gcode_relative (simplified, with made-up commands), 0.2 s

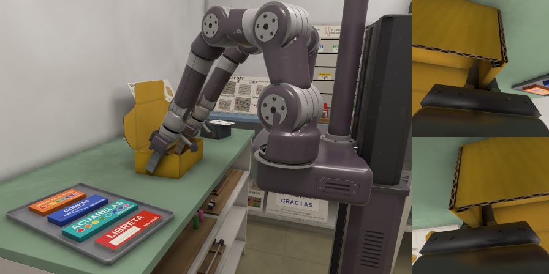R 483 -226 823, 47 0 -88, -1 100 -1, 13. L 478 9 830, 47 0 -88, -1 100 -1, 13. Base. Camera 33 815 1161, 30 -92 -24, -95 -32 2

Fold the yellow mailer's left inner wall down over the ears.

T1 G91 G1 X-0.3 Y0.0 Z0.2 A0.0 B0.0 C0.0 S0.0
T2 G91 G1 X0.8 Y2.1 Z-8.7 A0.2 B-0.2 C0.1 S9.9
